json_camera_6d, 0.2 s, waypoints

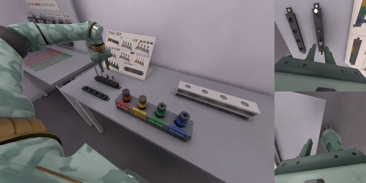R 459 236 130, 0 70 71, -9 71 -70, 55. L -206 -144 587, 0 69 72, 75 -48 46, 28. Base. Head 28 46. Camera 1310, 0 -70 -72
{"right": {"position": [0.459, 0.236, 0.130], "rotation": [0.996, 0.064, -0.063, -0.090, 0.711, -0.698], "gripper": 0.055}, "left": {"position": [-0.206, -0.144, 0.587], "rotation": [-0.663, -0.537, 0.522, 0.749, -0.479, 0.458], "gripper": 0.028}, "base": [0.000, 0.000, 0.000], "head": [0.497, 0.799]}

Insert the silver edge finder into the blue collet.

{"right": {"position": [0.459, 0.236, 0.130], "rotation": [0.996, 0.064, -0.063, -0.090, 0.711, -0.698], "gripper": 0.055}, "left": {"position": [-0.205, -0.138, 0.593], "rotation": [-0.663, -0.538, 0.521, 0.749, -0.479, 0.458], "gripper": 0.028}, "base": [0.000, 0.000, 0.000], "head": [0.495, 0.799]}
